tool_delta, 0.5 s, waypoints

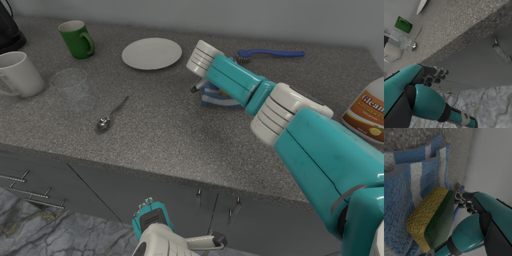R 109 338 445, 65 76 2, -2 -1 100, 63, tips 10 -15 77, 14 77 78, 3 77 79, -8 77 77, -18 74 64. L -49 369 89, 0 100 0, 41 0 -91, 63, tips 10 8 81, 14 -69 82, 3 -70 83, -8 -70 80, -19 -69 68. Camera 1285, 0 77 64, 100 0 0

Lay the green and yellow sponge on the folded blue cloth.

R484495456500501500499t500500500m500501500r500500500l500501499 L500500500500500500500
